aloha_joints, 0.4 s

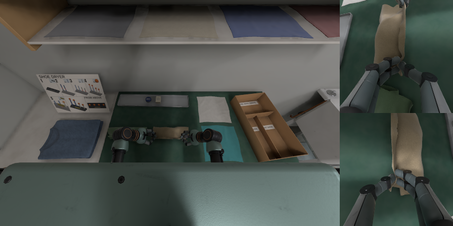R joints -22 -7 110 26 -76 -12, 348 -91 61, 23 51 -83, 96 1 27, 0, tips 0 -9 146, 12 5 147, -12 6 147. L joints -21 -2 112 31 -77 -8, 354 107 78, 23 -52 -82, -96 -1 -27, 0, tips 0 12 144, 12 0 145, -12 1 145. Torso joints 877. Base. Head 0 60. Camera 118 0 801, 50 0 -87, 0 -100 0
[-0.371, -0.037, 1.955, 0.533, -1.352, -0.140, 0.00, 0.000, 0.012, 0.144, 0.012, 0.000, 0.145, -0.012, 0.001, 0.145, -0.381, -0.118, 1.913, 0.449, -1.324, -0.202, 0.00, 0.000, -0.009, 0.146, 0.012, 0.005, 0.147, -0.012, 0.006, 0.147, 0.877, 0.000, 0.000, 0.000, 0.000, 1.052]

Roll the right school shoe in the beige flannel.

[-0.382, -0.037, 1.956, 0.536, -1.337, -0.150, 0.00, 0.000, -0.008, 0.133, 0.012, 0.016, 0.136, -0.012, 0.015, 0.136, -0.389, -0.112, 1.907, 0.467, -1.305, -0.212, 0.00, 0.000, 0.019, 0.130, 0.012, -0.017, 0.135, -0.012, -0.015, 0.136, 0.877, 0.000, 0.000, 0.000, -0.002, 1.052]
